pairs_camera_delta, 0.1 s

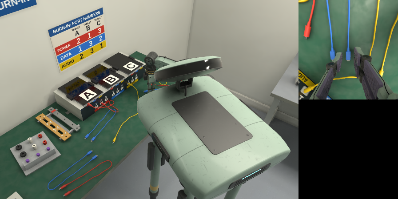R 5 -65 1667, -3 74 67, 33 64 -69, 26. Base. Camera 1125, 1 -74 -67

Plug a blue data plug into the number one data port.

position x=+0 y=+16 z=+15 rotation rx=+0.4 ry=+0.0 rz=-0.7 | base forward=+0 left=+0 turn_left=+0.0
